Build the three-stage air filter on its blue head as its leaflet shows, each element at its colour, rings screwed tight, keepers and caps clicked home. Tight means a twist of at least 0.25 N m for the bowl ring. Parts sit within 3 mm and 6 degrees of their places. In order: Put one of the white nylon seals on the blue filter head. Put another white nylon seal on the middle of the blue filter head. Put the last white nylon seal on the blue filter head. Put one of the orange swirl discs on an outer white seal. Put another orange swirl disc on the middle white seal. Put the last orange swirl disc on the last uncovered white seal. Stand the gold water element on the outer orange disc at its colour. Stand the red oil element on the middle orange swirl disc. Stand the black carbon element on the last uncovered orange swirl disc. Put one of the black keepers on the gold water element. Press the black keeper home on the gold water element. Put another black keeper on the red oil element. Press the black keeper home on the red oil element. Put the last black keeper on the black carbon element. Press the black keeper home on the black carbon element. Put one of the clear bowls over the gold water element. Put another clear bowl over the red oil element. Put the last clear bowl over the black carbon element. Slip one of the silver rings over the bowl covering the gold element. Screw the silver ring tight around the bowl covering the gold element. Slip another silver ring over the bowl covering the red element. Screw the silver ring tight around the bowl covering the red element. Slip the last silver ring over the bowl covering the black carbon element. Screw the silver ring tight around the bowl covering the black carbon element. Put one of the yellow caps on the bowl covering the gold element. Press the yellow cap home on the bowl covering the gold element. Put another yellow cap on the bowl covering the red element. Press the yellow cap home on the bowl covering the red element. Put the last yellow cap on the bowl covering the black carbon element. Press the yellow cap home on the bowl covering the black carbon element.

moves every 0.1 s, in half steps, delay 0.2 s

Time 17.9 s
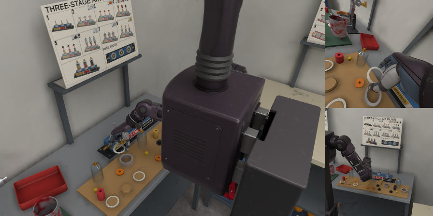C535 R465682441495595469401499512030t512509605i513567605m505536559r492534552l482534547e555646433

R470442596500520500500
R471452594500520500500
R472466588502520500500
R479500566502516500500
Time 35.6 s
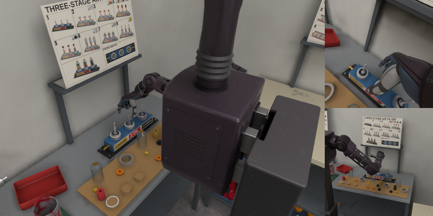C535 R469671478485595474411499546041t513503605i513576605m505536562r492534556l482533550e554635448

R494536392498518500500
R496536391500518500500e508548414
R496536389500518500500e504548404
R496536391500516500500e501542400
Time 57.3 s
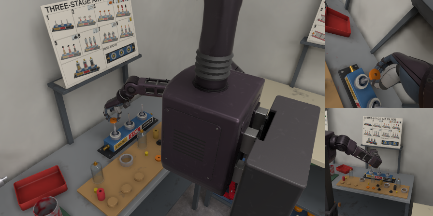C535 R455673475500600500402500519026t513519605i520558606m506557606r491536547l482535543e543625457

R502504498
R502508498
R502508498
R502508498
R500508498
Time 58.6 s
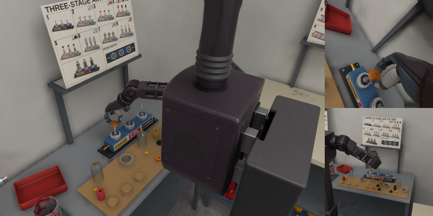C535 R456678475500600500402500519026t513519605i520558606m506557606r491536547l482535543e543627456

R501516496
R501532496
R500542498
R500542498t502511498i499493498m499495498
R501542496t501510498i499494498
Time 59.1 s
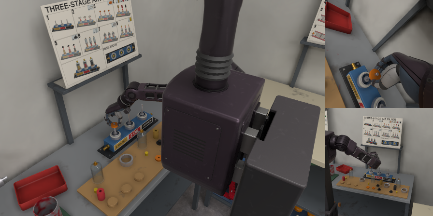C535 R456681475500600500402500519026t512519605i520558606m506557606r491536547l482535543e543628455

R501536496t501507499i499495499m500497499
R499522496t500503500i500499500m501499500
R500508498t500499500i500501500m501501500
Rt500497500i500503500m500503500
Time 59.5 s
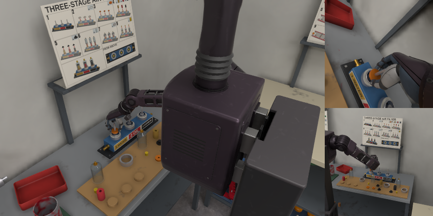C535 R456689475500600500402500519026t513519605i520558605m505556605r491536547l482535543e541630452

Rt500495500i500505500m500505500
Rt500490499i500511499m500512499r500499504l501498502
Rt500494500i500508500m500509500r500499503l500499502
Rt500497500i500504500m500505500r500498506l500498505
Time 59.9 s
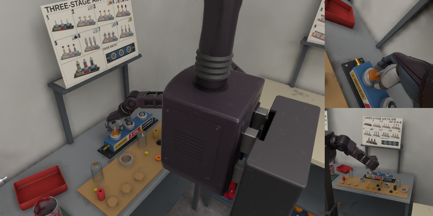C535 R456691475500600500402500519032t512516605i520561606m506560606r491536547l482535543e540631452

Rt500501500r500500503l500499504
Rr500500503l500500502
Rr500500502l501500501
Rl501500501
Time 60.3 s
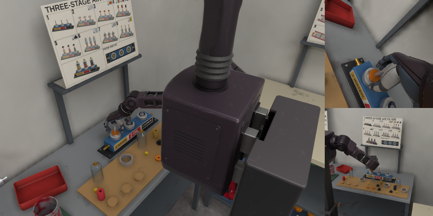C535 R456691475500600500402500519045t512510605i520568606m506568606r491534552l482533547e540631452

hold
Rr500500501l500500501
Rr500500501l500500501
Rl500500501
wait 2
R501476496
R501450496
R500426498
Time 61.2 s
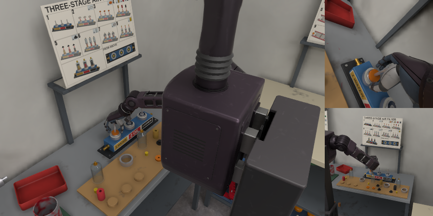C535 R456691475500600500402500519044t512511604i520568606m506568606r491534555l482533550e540631452

R503416495
R520422488500502500500
R541444479500504500500
R569476466498506500500
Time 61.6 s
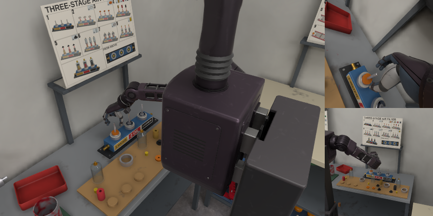C535 R456678475500600501402500519044t512511604i520568606m506568606r491534555l482533550e544627456

R590504456498508500500
R599526451500510498500
R601538449500510498500
R597544449498508500500
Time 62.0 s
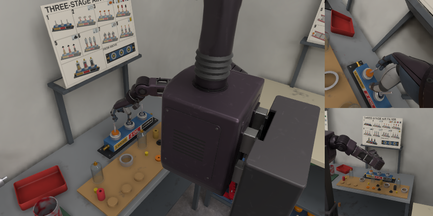C535 R468671469500600500403499523044t512511604i520568606m506568606r491534555l482533550e558624458

R597552449498508500500
R594560454500508498500
R588568457500508498500
R573578463500508500500
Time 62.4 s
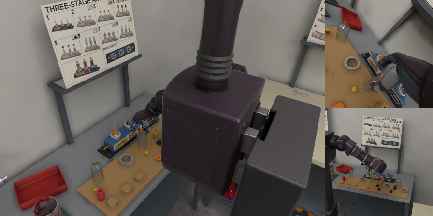C535 R489680459499600500405499530044t512511604i520568606m506568606r491534555l482533550e577621454

R556582470500506500500
R535574480
R517554491
R504530497
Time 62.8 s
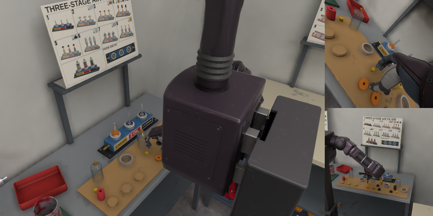C535 R504695451499600500406500535044t512511604i520568606m506568606r491534555l482533550e588624445

R498510498
hold
hold
hold
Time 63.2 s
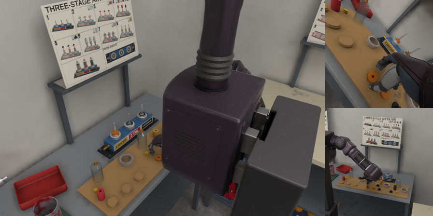C535 R507703450500600500406500535044t512511604i520568606m506568606r491534555l482533550e588627441

hold
R498500500500502500500
hold
R498500500
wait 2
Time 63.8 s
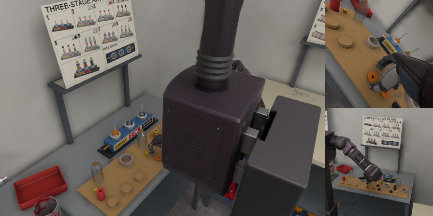C535 R507703450500600500407500536044t512511604i520568606m506568606r491534555l482533550e588627441

hold
R498510500
R498520500t500505500i499494500m500494500
R498522500
R500520498t500505500m500494500
R500512498t500504500i500494500m500494500
